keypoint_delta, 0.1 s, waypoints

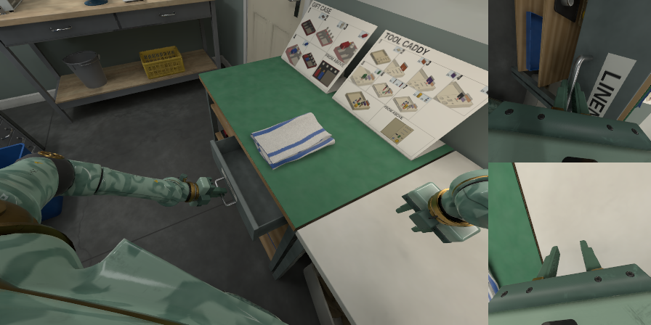R 415 474 191, 17 96 23, 43 14 -89, 40. L -85 670 376, 72 61 33, 55 -79 26, 10. Base. Head 24 52. Camera 1349, 0 79 61, 100 0 0

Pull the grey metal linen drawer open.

R500501498499498503498500503 L471499485492510498502495503 B500500500 E498500
